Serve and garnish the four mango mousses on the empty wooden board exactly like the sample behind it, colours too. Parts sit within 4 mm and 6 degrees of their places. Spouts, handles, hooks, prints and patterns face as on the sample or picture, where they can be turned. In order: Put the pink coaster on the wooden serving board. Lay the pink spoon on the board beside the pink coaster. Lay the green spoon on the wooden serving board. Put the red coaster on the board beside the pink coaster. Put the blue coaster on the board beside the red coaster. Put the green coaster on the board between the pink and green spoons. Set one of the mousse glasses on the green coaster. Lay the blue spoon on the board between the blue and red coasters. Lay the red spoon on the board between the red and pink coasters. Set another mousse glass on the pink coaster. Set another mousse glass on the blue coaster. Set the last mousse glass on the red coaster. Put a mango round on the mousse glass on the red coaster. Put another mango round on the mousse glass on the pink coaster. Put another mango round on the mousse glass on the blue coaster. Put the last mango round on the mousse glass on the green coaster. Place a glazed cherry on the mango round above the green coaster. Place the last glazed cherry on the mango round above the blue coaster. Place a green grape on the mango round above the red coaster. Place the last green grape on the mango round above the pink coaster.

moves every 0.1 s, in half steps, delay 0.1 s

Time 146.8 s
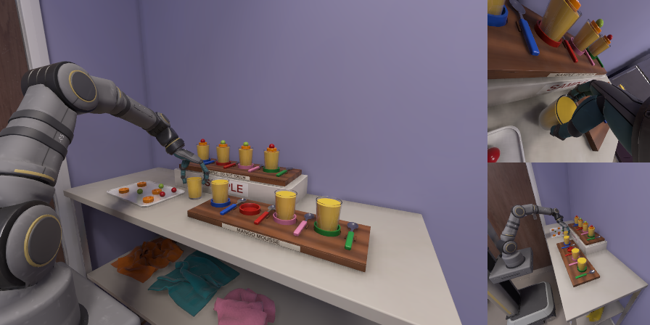C513 R457559435500600500600500496051t513507605i520571605m505572605e417493358

Rt502527496i499486499m500487498
hold
Rt501524494i499486498m500486497
Rt501524495
Rt501523495m500487497
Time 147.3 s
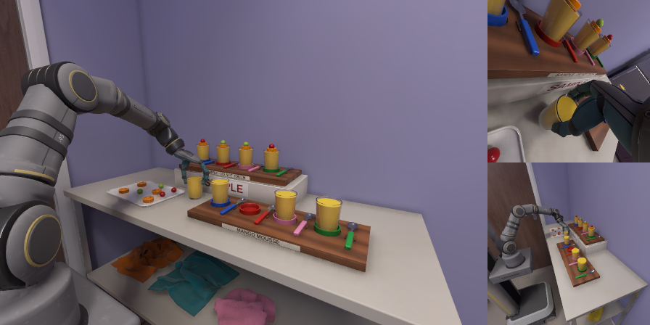C513 R457559435500600500600500496046t513511605i520570605m505571605e417493358

Rt501521496i499489499m500489498
Rt501519497i499490499m500490498
Rt501517497i500492499m500491498
Rt501515498m500492499
R502496499t500514498i500493500m500493499
R502492499
R504474499
R508448497
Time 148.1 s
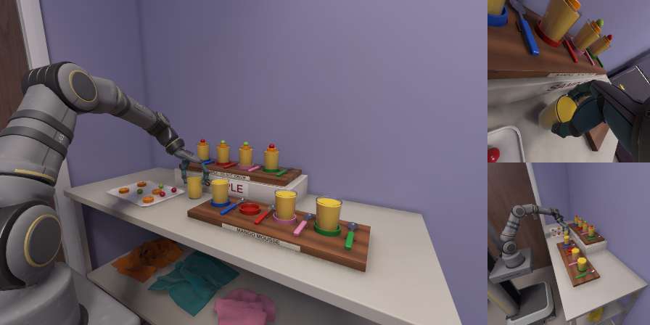C513 R457559435500600500600500496047t513510604i521570605m505570605e417493358

R520422495t501516498i499492499m500492498
R537402491500502500500
R558400484500504500500
R577406477500508500500
R590424466500512500500
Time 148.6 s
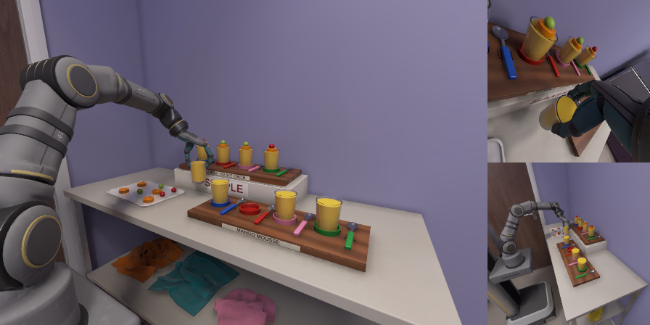C513 R463542434500600500600500495047t513510604i520569605m506570605e419491356

R599440456500514500500
R603456442500516500500
R601470430500518500500
R594484418500518500500
R585496410500516500500
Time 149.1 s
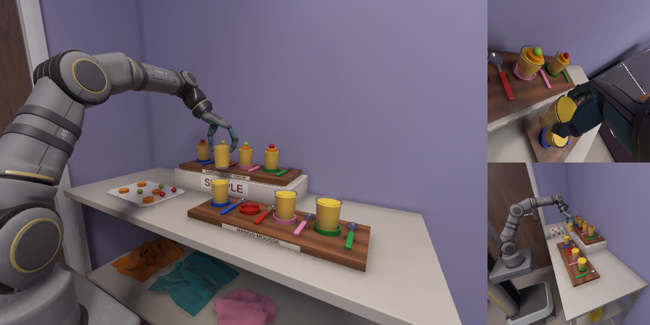C513 R484529423500600500599500484047t513510604i520569605m506570605e426490353

R576512403499516498500
R563532401499514498500
R549556411500512500500
R532578429
R519582453500504500500
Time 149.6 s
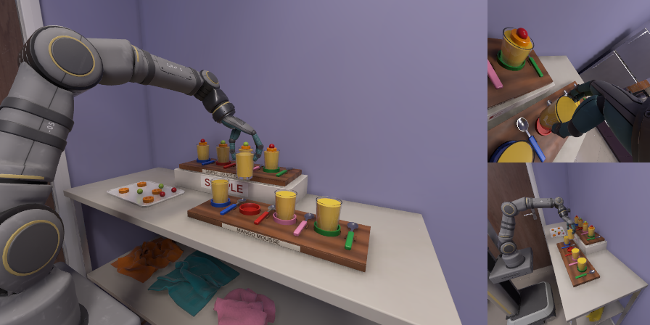C513 R500534402500600500596500473047t513510604i520569605m506570605e428484343

R510568475
R505544490
hold
R502506499t502516498
hold
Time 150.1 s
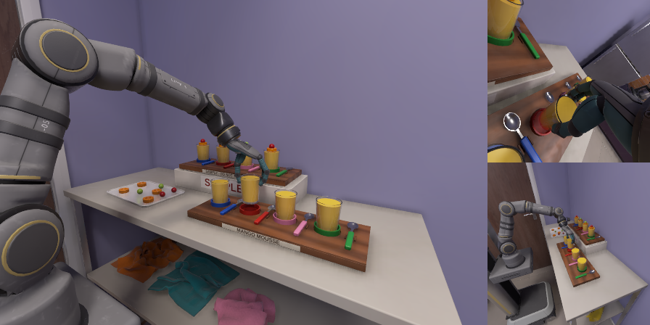C513 R503547396500600500596500471047t513510604i520569605m506570605e428484342

hold
R500498500
hold
hold
R500506500
R500514500
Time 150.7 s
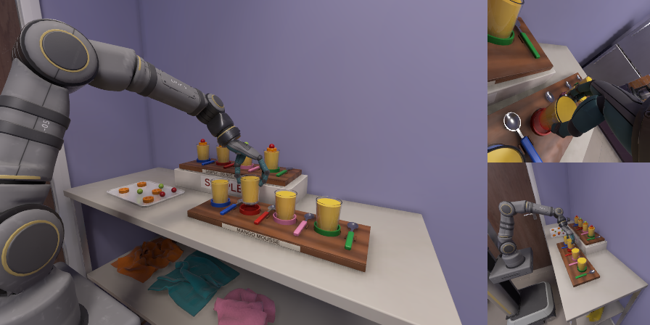C513 R503548396500600500596500471047t513510605i520569605m506570605e428484342

R500524500
R500526500
R500522500
R500516500
hold
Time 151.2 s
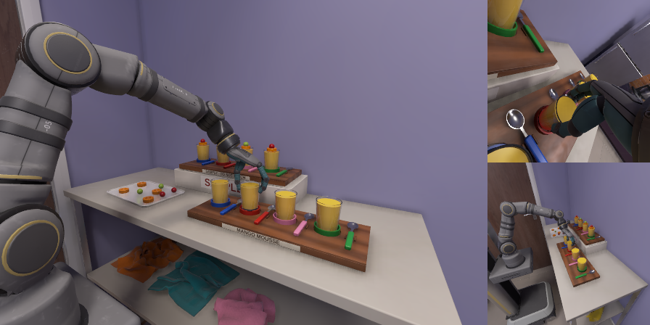C513 R503553396500600500596500471047t513510605i520569605m506570605e429484343

hold
hold
R500500500t501513499i499494500m500494500
Rt500504500i500498500m500498500
R502500499498500501500t500499500i500501500m500501500
Rt500499500i500501500
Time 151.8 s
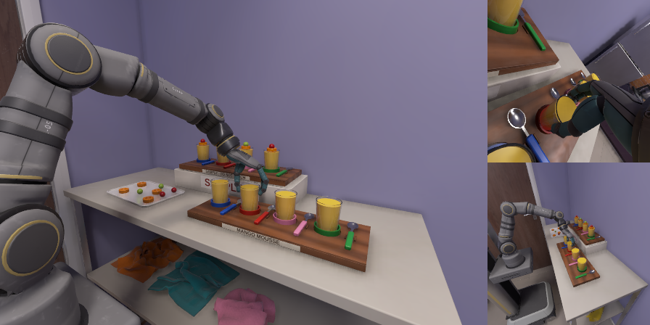C513 R503554396500600500596500471048t513509605i520570605m506571605e429484343

Rt500498500i500502500m500502500
R500496500t500498500i500502500m500502500
R498480501t500494500i500505500m500506500
R496460501t500491500i500508500m500508500
R488428508m500506500
